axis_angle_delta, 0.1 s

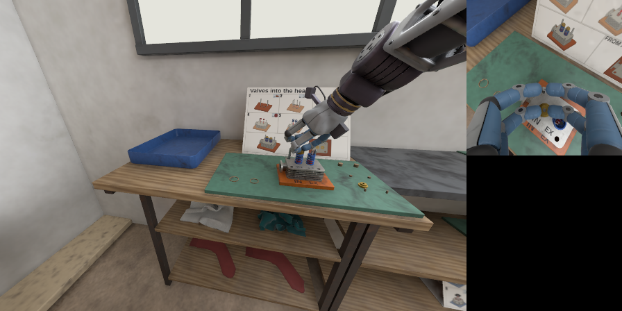R 770 104 107, 49 38 -79, 61 -79 0, 4, tips 19 -10 131, 18 10 130, -18 12 130, -18 -12 131. Base. Camera 313 207 262, 90 17 -40, 18 -98 0

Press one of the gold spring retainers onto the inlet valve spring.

position: 0.1 0.1 -1.2; rotation: 0.02 0.97 0.24 0.2; gripper: 0.5; index: 0.0 0.0 0.0; middle: 0.0 -1.3 -0.6; ring: 0.0 1.2 -0.6
base: 0.0 0.0 0.0
